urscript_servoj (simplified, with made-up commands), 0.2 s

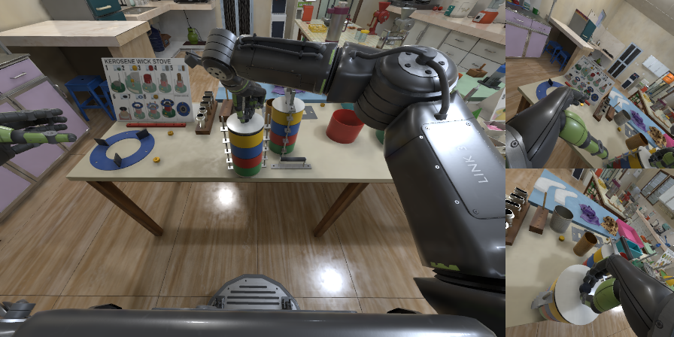R joints 108 1 -96 71 71 -94 96, 569 30 246, 2 0 -100, 88 -47 2, 16, tips 16 29 124, 23 61 124, 7 59 125, -10 42 56, -22 42 51. L joints 1 46 58 139 72 -85 88, 371 379 347, 69 -65 -31, -68 -74 4, 96, tips 15 12 123, 21 -106 124, 4 -106 125, -13 -107 122, -28 -104 102. Torso joints 337. Base. Camera 99 4 542, 65 1 -76, 1 -100 0
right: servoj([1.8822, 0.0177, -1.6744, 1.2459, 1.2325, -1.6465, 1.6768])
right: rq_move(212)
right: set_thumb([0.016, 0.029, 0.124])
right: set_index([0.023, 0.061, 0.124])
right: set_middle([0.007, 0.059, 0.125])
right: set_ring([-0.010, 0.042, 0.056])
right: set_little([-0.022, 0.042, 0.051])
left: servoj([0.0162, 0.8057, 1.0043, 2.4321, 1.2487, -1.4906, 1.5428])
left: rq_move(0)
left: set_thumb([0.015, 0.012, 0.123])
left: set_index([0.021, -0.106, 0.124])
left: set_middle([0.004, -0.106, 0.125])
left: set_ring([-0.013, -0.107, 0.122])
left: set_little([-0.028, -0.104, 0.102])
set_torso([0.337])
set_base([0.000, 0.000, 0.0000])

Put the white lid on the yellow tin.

right: servoj([1.8739, 0.0198, -1.6802, 1.2556, 1.2280, -1.6415, 1.6874])
right: rq_move(251)
right: set_thumb([0.016, 0.045, 0.119])
right: set_index([0.022, 0.054, 0.122])
right: set_middle([0.006, 0.049, 0.121])
right: set_ring([-0.011, 0.042, 0.057])
left: servoj([0.0170, 0.8070, 1.0052, 2.4316, 1.2500, -1.4915, 1.5434])
set_base([0.000, 0.000, 0.0001])
